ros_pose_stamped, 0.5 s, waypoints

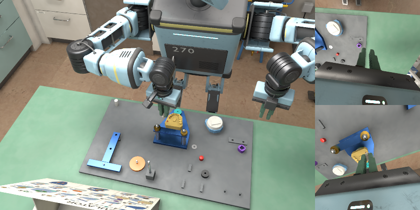R 423 -67 1023, 1 0 -100, -19 -98 0, 9. L 409 279 1083, 0 0 -100, 18 98 0, 12. Base. Camera 1042 96 1843, -61 -18 -77, -23 97 -5
right_pose: {position: {x: 0.4226, y: -0.0669, z: 1.0230}, orientation: {x: 0.995, y: -0.095, z: 0.003, w: 0.000}}
right_gripper: {position: 0.0086}
left_pose: {position: {x: 0.4089, y: 0.2787, z: 1.0830}, orientation: {x: -0.089, y: -0.996, z: -0.001, w: 0.001}}
left_gripper: {position: 0.0119}
base: {forward: 0.0000, left: 0.0000, turn_left: 0.000}

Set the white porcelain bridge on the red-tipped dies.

right_pose: {position: {x: 0.4076, y: -0.0529, z: 0.9959}, orientation: {x: 0.990, y: -0.141, z: 0.001, w: 0.000}}
right_gripper: {position: 0.0059}
left_pose: {position: {x: 0.4090, y: 0.2779, z: 1.0829}, orientation: {x: -0.089, y: -0.996, z: -0.001, w: 0.001}}
base: {forward: -0.0003, left: 0.0001, turn_left: 0.000}
